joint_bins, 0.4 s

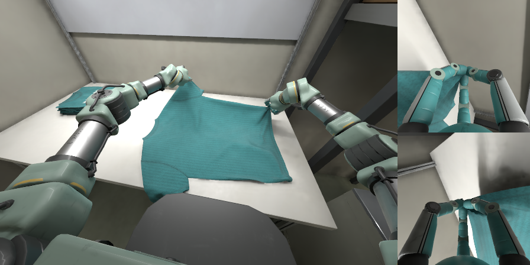R joints 79 30 -70 65 -150 73 61, 784 -257 100, 69 -1 -72, -51 70 -50, 1, tips 0 -9 144, 7 3 143, -8 3 143. L joints 88 25 -87 52 -154 40 54, 871 241 193, 93 1 -36, 35 17 92, 0, tips 0 10 144, 8 4 141, -5 -2 142. Torso joints 264. Base. Camera 108 15 502, 70 14 -70, 19 -98 0

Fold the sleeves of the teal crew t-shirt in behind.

133 122 120 118 122 104 145 47 128 128 128 128 128 128 128 128 128 125 124 141 117 101 111 148 49 128 128 128 128 128 128 128 128 128 128 128 128 128
